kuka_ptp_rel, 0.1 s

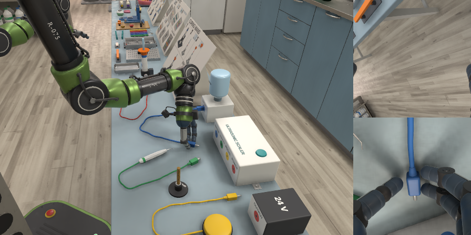R joints 29 6 81 -33 -113 -39, 382 -470 19, 2 -17 -98, 99 14 0, 20, tips 0 -19 145, 12 18 146, -12 17 147. L joints 2 19 86 -3 -111 -4, 649 245 150, 56 3 -83, -83 5 -56, 126, tips 0 75 145, 12 -74 147, -12 -74 147. Torso joints 663. Base. Camera -316 -743 664, 74 34 -58, 43 -90 1

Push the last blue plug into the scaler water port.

R: GRIP(10.8)
R: SET_thumb({thumb_x 0.0, thumb_y 1.3, thumb_z 0.0})
R: SET_index({index_x 0.0, index_y -1.2, index_z 0.0})
R: SET_middle({middle_x 0.0, middle_y -1.4, middle_z 0.0})
